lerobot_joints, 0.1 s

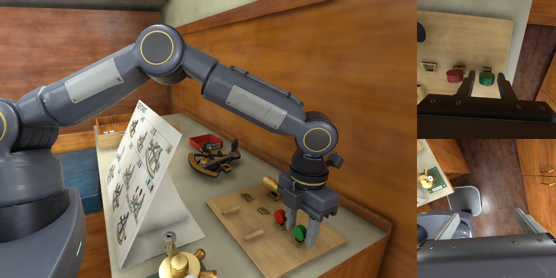R joints 12 -12 5 94 -19 95 -10, 300 -354 395, 0 0 -100, 0 -100 0, 110. L joints -15 71 0 52 -22 64 41, 622 32 44, 0 0 -100, 26 -97 0, 44. Torso joints 583. Base. Camera 365 -324 406, 17 92 -34, 98 -19 -3
{"right_j1.pos": 12.1, "right_j2.pos": -12.1, "right_j3.pos": 4.8, "right_j4.pos": 93.7, "right_j5.pos": -18.9, "right_j6.pos": 95.3, "right_j7.pos": -9.7, "right_grip.pos": 100, "left_j1.pos": -15.4, "left_j2.pos": 71.4, "left_j3.pos": 0.4, "left_j4.pos": 51.8, "left_j5.pos": -21.9, "left_j6.pos": 64.0, "left_j7.pos": 41.5, "left_grip.pos": 40, "t1.pos": 582.7, "forward.pos": 0.0, "left.pos": 0.0, "turn_left.pos": 0.0}

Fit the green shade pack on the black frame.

{"right_j1.pos": 12.1, "right_j2.pos": -12.0, "right_j3.pos": 4.8, "right_j4.pos": 93.7, "right_j5.pos": -18.9, "right_j6.pos": 95.3, "right_j7.pos": -9.7, "right_grip.pos": 100, "left_j1.pos": -15.5, "left_j2.pos": 71.6, "left_j3.pos": 0.3, "left_j4.pos": 51.5, "left_j5.pos": -21.9, "left_j6.pos": 64.3, "left_j7.pos": 41.6, "left_grip.pos": 4, "t1.pos": 582.7, "forward.pos": -0.1, "left.pos": 0.2, "turn_left.pos": 0.0}
